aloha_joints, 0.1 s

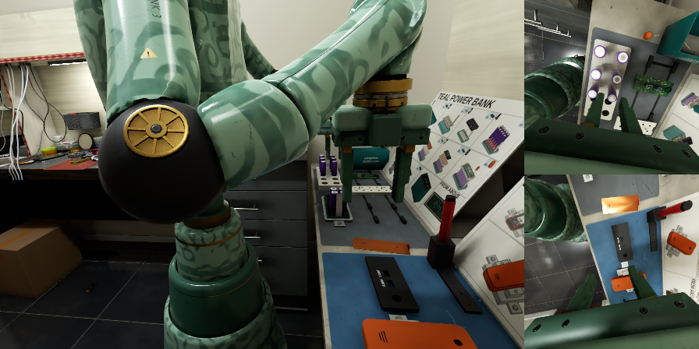R joints 10 43 -16 131 165 152 -106, 315 -289 176, 0 0 -100, 99 -13 0, 57. L joints 39 43 -61 107 85 -107 -9, 384 218 85, 1 0 -100, 99 -13 1, 28. Torso joints 430. Base. Camera 173 -648 338, -3 94 -33, 100 1 -6
[0.677, 0.755, -1.065, 1.864, 1.477, -1.864, -0.165, 0.25, 0.170, 0.748, -0.273, 2.280, 2.872, 2.659, -1.842, 0.52, 0.430, 0.000, 0.000, 0.000]

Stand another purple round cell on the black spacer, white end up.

[0.671, 0.752, -1.067, 1.858, 1.466, -1.856, -0.171, 0.25, 0.171, 0.749, -0.273, 2.281, 2.872, 2.660, -1.842, 0.52, 0.430, 0.000, 0.000, 0.000]
